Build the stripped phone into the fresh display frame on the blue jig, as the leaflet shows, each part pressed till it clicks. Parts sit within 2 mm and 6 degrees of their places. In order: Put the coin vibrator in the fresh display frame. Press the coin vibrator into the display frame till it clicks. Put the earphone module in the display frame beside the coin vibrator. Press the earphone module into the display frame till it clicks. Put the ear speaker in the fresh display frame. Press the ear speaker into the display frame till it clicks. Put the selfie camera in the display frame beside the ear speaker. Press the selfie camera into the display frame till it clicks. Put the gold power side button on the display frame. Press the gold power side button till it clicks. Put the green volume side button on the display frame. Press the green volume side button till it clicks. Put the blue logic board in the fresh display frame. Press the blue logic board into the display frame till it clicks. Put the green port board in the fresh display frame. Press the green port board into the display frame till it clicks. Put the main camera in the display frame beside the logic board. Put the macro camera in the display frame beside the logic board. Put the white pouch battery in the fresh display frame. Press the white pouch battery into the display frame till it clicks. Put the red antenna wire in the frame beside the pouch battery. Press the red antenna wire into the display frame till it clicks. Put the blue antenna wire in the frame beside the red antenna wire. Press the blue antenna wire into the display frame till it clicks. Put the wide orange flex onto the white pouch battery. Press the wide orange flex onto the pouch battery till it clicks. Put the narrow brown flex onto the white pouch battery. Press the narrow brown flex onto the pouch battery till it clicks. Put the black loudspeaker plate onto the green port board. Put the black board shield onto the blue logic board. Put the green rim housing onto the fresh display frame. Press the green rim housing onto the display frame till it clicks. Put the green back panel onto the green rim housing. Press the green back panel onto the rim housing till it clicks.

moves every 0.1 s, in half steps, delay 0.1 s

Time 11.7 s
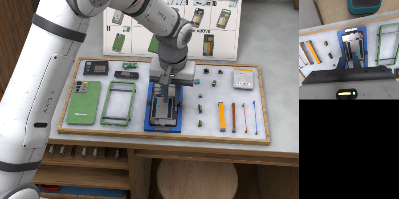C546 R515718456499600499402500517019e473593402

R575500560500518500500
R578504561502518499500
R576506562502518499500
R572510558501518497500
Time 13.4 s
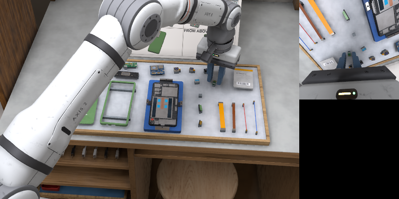C546 R546725481499600500409500542019e492622418

hold
hold
R500500500500500500481
hold
hold
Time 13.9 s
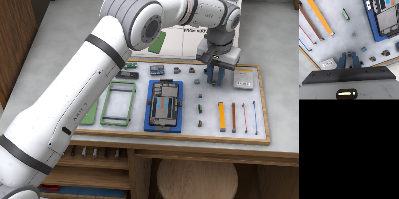C546 R546726481499600500409500542019e492623418

hold
hold
hold
R500498500
R500490500
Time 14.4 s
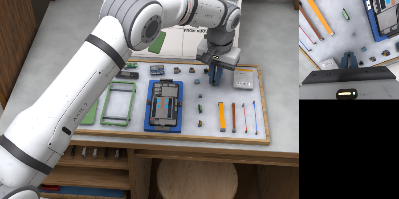C546 R546726481499600499409500542008e492623418

R497482499
R488474488500496500500
R474472477500494500500
R455472459500492500500
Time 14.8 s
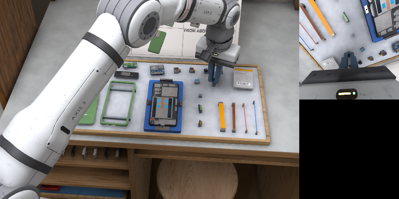C546 R544722479499600500409500540008e491621417

R441478446500490500500
R432484436500486500500
R429488435500482500500
R427494434498482501500
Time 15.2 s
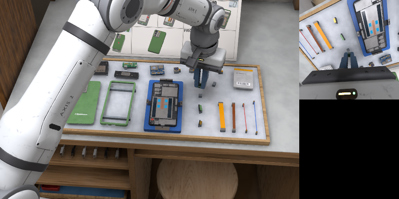C546 R532718468500600500406500533008e484607411

R427498434498482501500
R427500434498482501500
R429502435500482500500
R433508438500484500500
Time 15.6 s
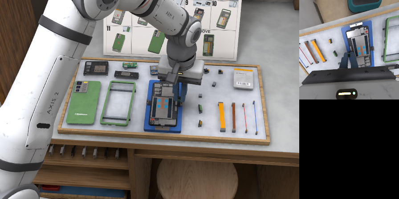C546 R517718455500600500402500520008e476595403

R437512443498484501500
R449514455498486501500
R463516466501490502500
R478516479501494502500
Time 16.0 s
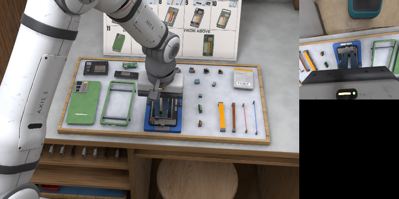C546 R505720444500600500400500510008e470589398

R491512489500496500500
R497506497
hold
R500500500
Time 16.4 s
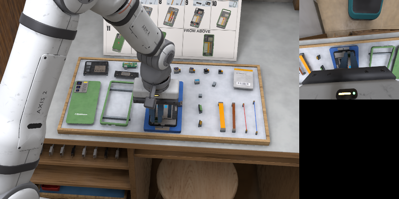C546 R503722442500600500400500507008e470588398

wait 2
R500504500
R502506499
R502508499
R500506500500500500510
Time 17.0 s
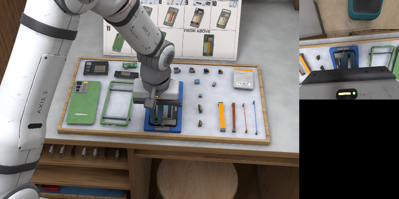C546 R503723442500600500400500507008e470589398

R499504498500500500505
hold
R500500500
hold
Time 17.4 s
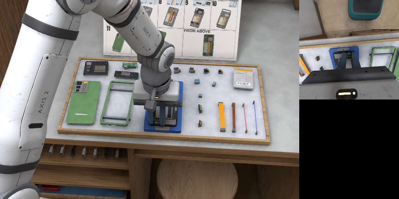C546 R503724442500600500400500507013e470589398

R500496500
R500492500500500500487
R500492500
hold
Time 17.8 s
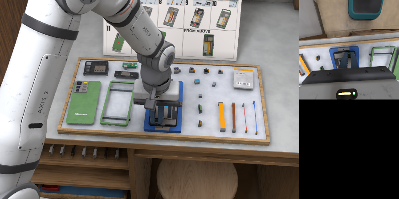C546 R503723442500600500400500507004e470589398

hold
hold
R500502500
R500508500
R500512500
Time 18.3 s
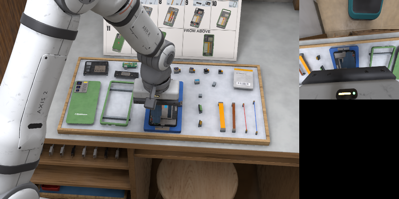C546 R503723442500600500400500507000e470589398

R500514500
R500512500
hold
hold
